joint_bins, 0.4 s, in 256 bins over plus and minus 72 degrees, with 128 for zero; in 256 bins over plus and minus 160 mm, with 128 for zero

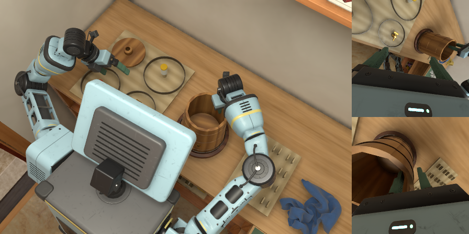R joints 121 18 -105 74 -75 86 3, 555 -106 1099, 4 -4 -100, 77 -64 6, 36. L joints 77 66 -24 118 105 -103 71, 393 310 1217, 25 -42 -87, 26 -84 48, 110. Torso joints 491. Base. Camera 22 -234 2292, 30 21 -93, 57 -82 0

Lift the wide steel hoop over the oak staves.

133 127 131 125 132 135 126 83 132 112 117 138 117 132 147 255 128 128 128 128
